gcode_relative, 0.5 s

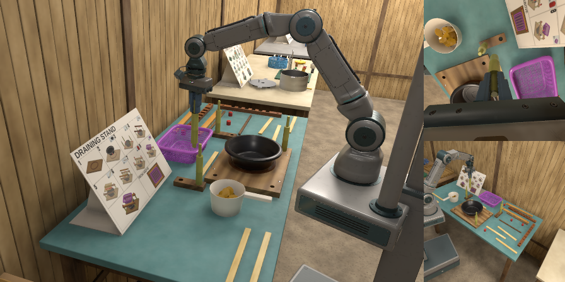R 596 213 312, 1 0 -100, 100 9 0, 11. Base. Camera -190 1154 771, 54 -72 -43, -79 -61 4

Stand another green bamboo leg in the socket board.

G91 G1 X-33.5 Y-48.1 Z-72.8 A0.0 B0.0 C0.0 S0.0
